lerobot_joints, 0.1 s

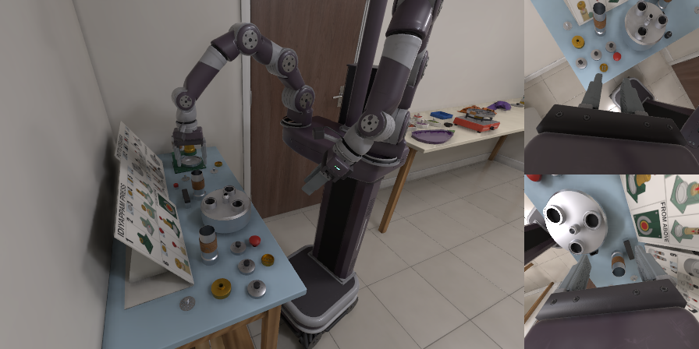R joints 9 33 18 84 0 45 107, 503 -262 259, 0 0 -100, 90 -44 -1, 80. L joints 19 -3 24 137 75 34 39, 339 155 318, 34 -45 -83, -80 -59 -1, 34. Torso joints 782. Base. Camera 793 524 690, -53 -68 -52, -80 60 2
{"right_j1.pos": 9.1, "right_j2.pos": 33.4, "right_j3.pos": 17.6, "right_j4.pos": 84.2, "right_j5.pos": 0.1, "right_j6.pos": 45.0, "right_j7.pos": 107.0, "right_grip.pos": 85, "left_j1.pos": 19.1, "left_j2.pos": -3.2, "left_j3.pos": 24.1, "left_j4.pos": 137.2, "left_j5.pos": 74.6, "left_j6.pos": 34.0, "left_j7.pos": 39.0, "left_grip.pos": 36, "t1.pos": 782.2, "forward.pos": 0.0, "left.pos": 0.0, "turn_left.pos": 0.0}

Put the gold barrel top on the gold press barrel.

{"right_j1.pos": 9.3, "right_j2.pos": 33.4, "right_j3.pos": 17.6, "right_j4.pos": 84.2, "right_j5.pos": 0.1, "right_j6.pos": 44.9, "right_j7.pos": 106.8, "right_grip.pos": 85, "left_j1.pos": 18.7, "left_j2.pos": -3.4, "left_j3.pos": 24.1, "left_j4.pos": 137.3, "left_j5.pos": 74.9, "left_j6.pos": 33.9, "left_j7.pos": 39.2, "left_grip.pos": 36, "t1.pos": 782.2, "forward.pos": 12.1, "left.pos": 31.7, "turn_left.pos": 6.0}
